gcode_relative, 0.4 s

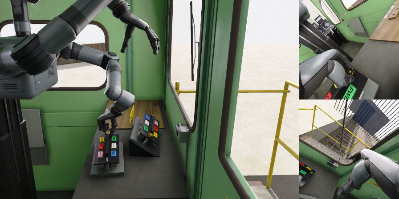R 562 -151 518, 0 0 -100, 100 0 0, 96, tips 17 -13 122, 29 106 123, 6 107 125, -18 107 121. L 385 50 81, -1 0 -100, 95 -30 -1, 8, tips 15 -29 123, 25 -62 124, 6 -44 68, -13 -41 60. Base. Camera 655 -1095 639, -5 95 -31, 100 6 1

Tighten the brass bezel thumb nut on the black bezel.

T2 G91 G1 X0.1 Y0.9 Z-0.1 A0.1 B-0.2 C-7.6 S0.0
T2 M100 (thumb) -1.9 19.0 7.5
T2 M100 (index) 2.1 -16.5 8.8
T2 M100 (middle) 0.0 -1.1 -2.6
T2 M100 (ring) 0.0 -1.0 -2.4
